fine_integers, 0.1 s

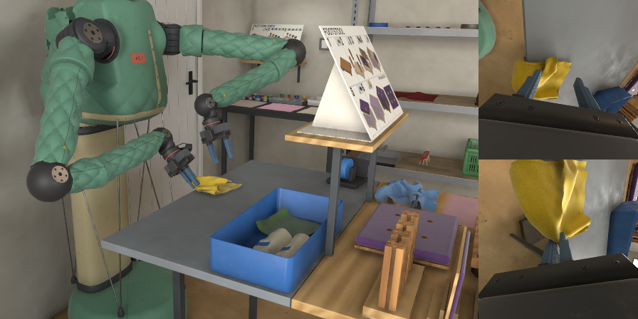R 436 -95 819, 71 0 -71, 71 0 71, 7. L 485 24 895, 41 -8 -91, 91 -7 42, 65. Base. Camera 1311 -1423 1385, -44 85 -28, 88 47 2
43648,-9547,81936,17599,17558,7288,654,48538,2429,89529,20469,18708,3640,6468,0,0,0

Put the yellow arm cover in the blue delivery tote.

43664,-9548,81915,17599,17562,7287,422,46731,2318,89484,19726,18200,4346,6968,2,5,1
